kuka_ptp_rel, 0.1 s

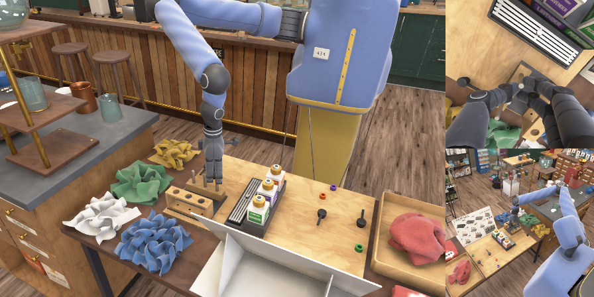R joints 109 40 -121 107 -69 8 125, 744 -253 110, 0 0 -100, 87 49 0, 0, tips 0 -11 175, 15 15 178, -15 4 175. Torso joints 644. Base. Camera 1486 165 803, -74 -38 -56, -45 89 -1

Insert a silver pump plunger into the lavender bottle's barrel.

PTP_REL {A1 1.66, A2 -0.01, A3 0.21, A4 0.18, A5 -0.89, A6 1.50, A7 0.07}
